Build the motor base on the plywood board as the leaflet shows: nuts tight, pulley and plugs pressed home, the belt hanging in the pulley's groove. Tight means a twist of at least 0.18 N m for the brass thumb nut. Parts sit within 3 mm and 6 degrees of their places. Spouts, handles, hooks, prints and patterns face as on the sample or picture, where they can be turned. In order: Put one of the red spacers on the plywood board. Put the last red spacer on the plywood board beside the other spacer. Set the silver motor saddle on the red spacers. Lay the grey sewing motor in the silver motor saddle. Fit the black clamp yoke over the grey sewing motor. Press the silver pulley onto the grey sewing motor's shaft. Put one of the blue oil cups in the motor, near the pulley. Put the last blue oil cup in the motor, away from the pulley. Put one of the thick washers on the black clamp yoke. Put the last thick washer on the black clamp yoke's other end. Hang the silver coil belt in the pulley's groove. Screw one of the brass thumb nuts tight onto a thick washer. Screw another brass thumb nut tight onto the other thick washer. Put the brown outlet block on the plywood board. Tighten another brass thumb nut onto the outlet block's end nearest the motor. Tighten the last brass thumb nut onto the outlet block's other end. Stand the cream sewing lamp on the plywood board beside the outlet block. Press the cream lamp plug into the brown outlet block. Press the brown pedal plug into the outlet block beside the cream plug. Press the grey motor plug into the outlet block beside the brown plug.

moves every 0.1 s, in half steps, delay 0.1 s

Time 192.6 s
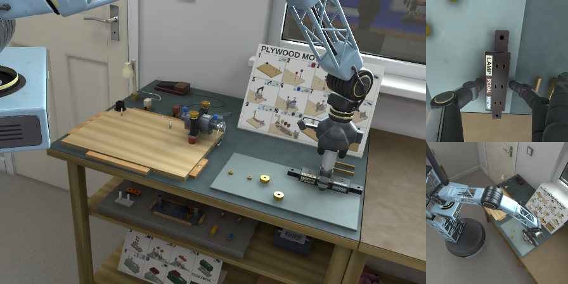C528 R591648487500600500536500593049t500462676i530621660m500534678r470624657e516500447

Rt500505500m500494500
Rt500505499m500491498r500499501
Rt500517495i500500499m500474490r500494505
Rt500527490i500497503m500459481r500493506
R500488500t500530488i500494505m500456478r500492506
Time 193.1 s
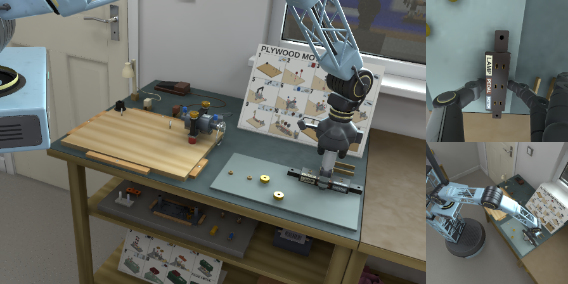C528 R591648487500600500536500593041t500466676i530620661m500530678r470623659e516500447

R500468500t500531488i500494505m500455478r500492506
R500442500t500530489i500493505r500492506
R499416498r500492505
R493404503i500496503r500492505
